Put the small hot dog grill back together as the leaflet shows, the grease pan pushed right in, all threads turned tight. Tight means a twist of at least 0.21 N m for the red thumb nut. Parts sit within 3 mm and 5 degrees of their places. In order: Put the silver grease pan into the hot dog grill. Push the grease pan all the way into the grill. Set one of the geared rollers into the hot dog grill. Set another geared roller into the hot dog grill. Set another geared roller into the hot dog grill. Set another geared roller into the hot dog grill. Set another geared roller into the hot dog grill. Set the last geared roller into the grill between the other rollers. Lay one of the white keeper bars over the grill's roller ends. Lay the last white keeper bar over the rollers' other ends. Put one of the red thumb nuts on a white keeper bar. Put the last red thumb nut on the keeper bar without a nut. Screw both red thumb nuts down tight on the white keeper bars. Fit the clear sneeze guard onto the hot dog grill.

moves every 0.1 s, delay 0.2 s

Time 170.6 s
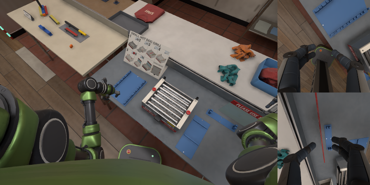C562 R697685314492599491436488424041t500470645i512529647m488529647e613629265 L454692342503599514598495517042t500530646i512470647m488471646e447656247

hold
hold
hold
hold
hold
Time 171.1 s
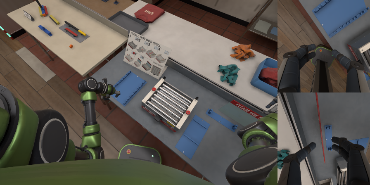C562 R697686314492599491436488425041t500470645i512529647m488529647e613628265 L454691342502599514598495517042t500530646i512470647m488471646e446656247

hold
hold
R498511500t500504501i500495500m500494500
R497524501
R496537502t500504500i500495500m500494500
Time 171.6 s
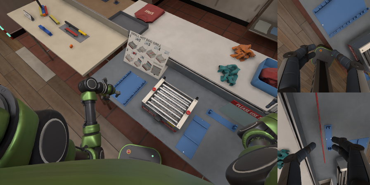C562 R697685314492599491436488424041t500471645i512529647m488529647e613628265 L455691342502599514598495517042t500530646i512470647m488471646e447656247

R496544502t500505500i500495500m500494500
R497544501t500505500i500495500m500494500
R497542500t500505500i500495500m500494500
R498536499t500505500i500495500m500494500
R498529499t500505500i500495500m500494500
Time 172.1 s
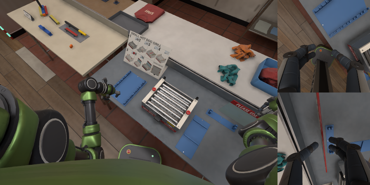C562 R696700315492599491436487424025t500478646i512521647m488519647e614627266 L455691342503599514598495517042t500530646i512470647m488471646e447656247

R498518499t500505500i500495500m500494500
Rt500505500i500495500m500494500
Rt500505500i500495500m500494500
R499500499t500505500i500495500m500494500
Rt500505500i500495500m500494500
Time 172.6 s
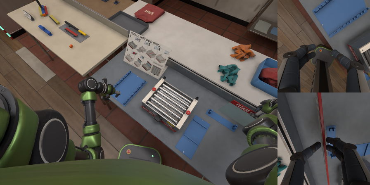C562 R696709315492599491436488425011t500485646i512514647m488511647e617624268 L455691342502599514598495517042t500530646i512470647m488471646e447656247

Rt500501500i500495500m500498499
Ri500495500m500499499
Rt500506497i500497498m500494497
Rt500515494i500492496m500487495
Rt500522489i500487493m500482492
Rt500522488i500485492m500481490
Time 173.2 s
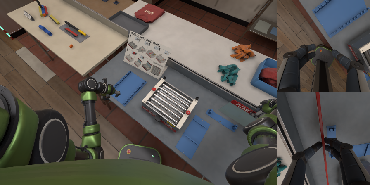C562 R696709315492599491436488424002t500488646i512507647m488507647e617624268 L455691342503599514598495517042t500530646i512470647m488471646e447656247

Rm500480490
hold
Rt500520489
R498497499
R497497499
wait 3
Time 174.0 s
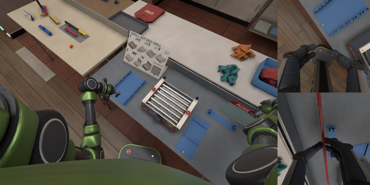C562 R696710315492599491436488424000t500491645i512507646m488507647e617624268 L455691342502599514598495517042t500530646i512470647m488471646e447656247

hold
R499492499
R499485499
R499472499
R498461498
R496449497
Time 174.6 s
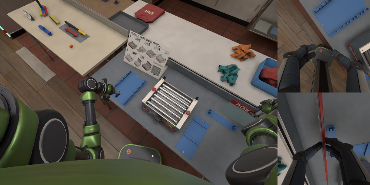C562 R696708315492599491436488424000t500491645i512507646m488507647e616625267 L454691341502599514598495517042t500530646i512470647m488471646e447656247

R495438495
R492431493
R491427491
R487428489
R484430485
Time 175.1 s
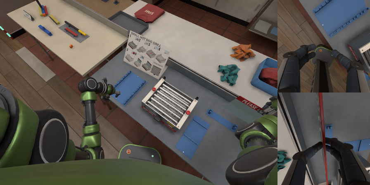C562 R695693314492599491436488424000t500491645i512507646m488507647e611630265 L454691341502599514598495517042t500530646i512470647m488471646e447656247

R475438477
R467447468
R459462461
R456476459
R461487464
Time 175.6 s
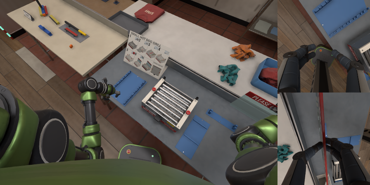C562 R688666308493599491435489424000t500491645i512507646m488506647e608634262 L454691341502599514598495517042t500530646i512470647m488471646e447656247

R469494472
R480497482
hold
hold
hold
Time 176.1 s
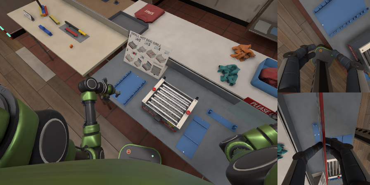C562 R676660296493599491435488424000t500491645i512507646m488506647e599642255 L455691342503599514598495517042t500530646i512470647m488471646e447656247

R499498499500499500500
hold
hold
R498497499500500500500
hold
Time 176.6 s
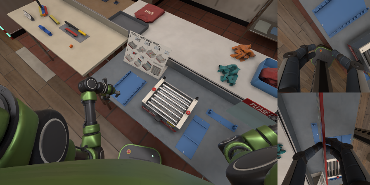C562 R674660295492599491436488424000t500491645i512507646m488506647e598643254 L455691342502599514598495517042t500530646i512470647m488471646e447656247

B502504500
B506510500
B511519500
Rt500520490i500484492 B515526500
R495497502 B520534500
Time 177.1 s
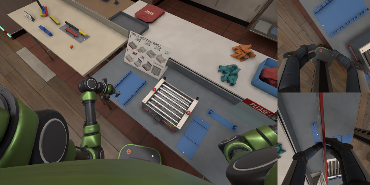C562 R674660295492599491436488424000t500491645i512507646m488506647e597643256 L454691342502599514598495517042t500530646i512470647m488471646e445656248

B524541501
B527547501
B529551500
B532555500
B534559500
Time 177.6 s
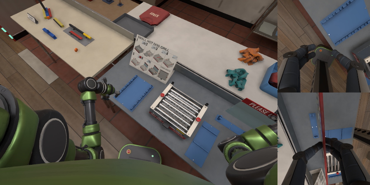C562 R674660295492599491436488424000t500491645i512507646m488506647e597643255 L454691342502599514598495517042t500530646i512470647m488471646e446656248

B535561501
B536563501
B537564501
B537564500
B535562500
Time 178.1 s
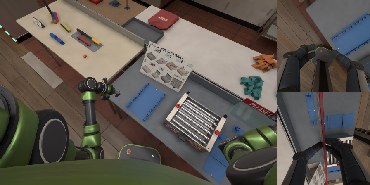C562 R674660295492599491436488424000t500491645i512507646m488506647e598643255 L454691342502599514598495517042t500530646i512470647m488471646e447656248

B534559500
B532555501
B530551501
B527546500
B523541500
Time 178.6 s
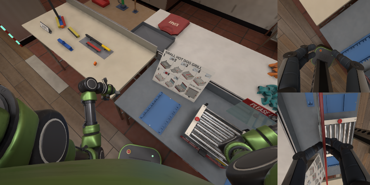C562 R675660295492599491436488424000t500491645i512507646m488506647e599643254 L455692341503599514598495517042t500530646i512470647m488471646e448656247

B519534500
B515527500
B512519500
B507512500
hold
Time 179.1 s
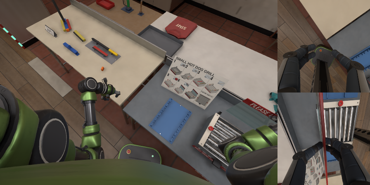C563 R675660294492599490436488424000t500491645i512507646m488506647e599643253 L455692341503599514598495517042t500530646i512470647m488471646e448656246

hold
hold
hold
hold
hold
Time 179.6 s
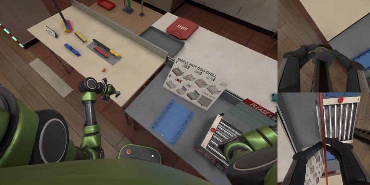C562 R675660295492599491436488424000t500491645i512507646m488506647e598643254 L455691341503599514598495517042t500530646i512470647m488471646e447656247

hold
hold
hold
hold
hold
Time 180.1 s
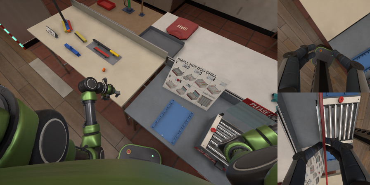C562 R675660295492599491436488424000t500491645i512507646m488506647e599643254 L455692342503599514598495517042t500530646i512470647m488471646e447656247

hold
hold
R498503499
R499509497500499500500
R500514496500498501500
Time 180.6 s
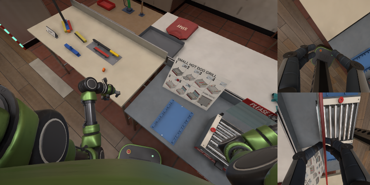C562 R674660295492599491436488424000t500491645i512507646m488506647e598643255 L455691342502599514598495517042t500530646i512470647m488471646e447656247

R500516496
R500516496
R500515497501499501500
R499510498
hold
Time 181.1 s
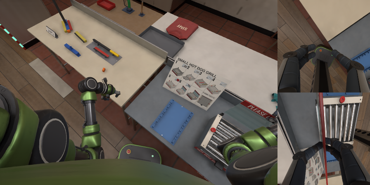C562 R675666294491599490437487423000t500491645i512507646m488506647e597644254 L455691342502599514598495517042t500530646i512470647m488471646e447656247

R498501499500499500500
hold
hold
hold
R499498499
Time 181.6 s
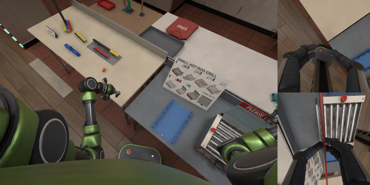C562 R675669294491599491438487422000t500491645i512507646m488506647e596644253 L455691342502599514598495517042t500530646i512470647m488471646e447656247

R499499499501500499500
hold
R499500499
R499501499
R499503499
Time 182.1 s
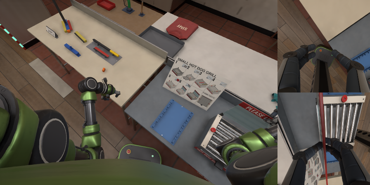C562 R675669294491599491438487422000t500491645i512507646m488506647e596644253 L455691342502599514598495517042t500530646i512470647m488471646e447656247

R498505499
R498506499
R498504499
hold
hold
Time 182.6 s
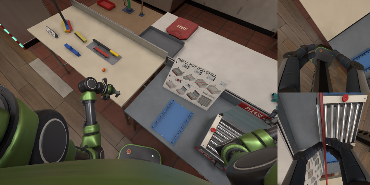C562 R675671294491599491438488422000t500491645i512507646m488506647e595645252 L455691342502599514598495517042t500530646i512470647m488471646e447656247

hold
R499498499
Rt500519490i500483491
R499499499
R499504499
R498511499
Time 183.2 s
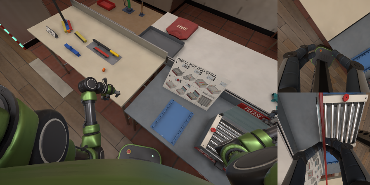C562 R675672294491599491438488422000t500491645i512507646m488506647e595645252 L455691342502599514598495517042t500530646i512470647m488471646e447656247

R498518499
R498522499
R498523499
R499522499
R499518499
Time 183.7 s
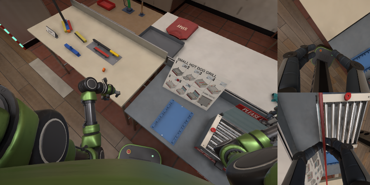C562 R675677294491599491438488422000t500491645i512507646m488506647e594646252 L455691342502599514598495517042t500530646i512470647m488471646e447656247

R499514499
hold
hold
hold
hold
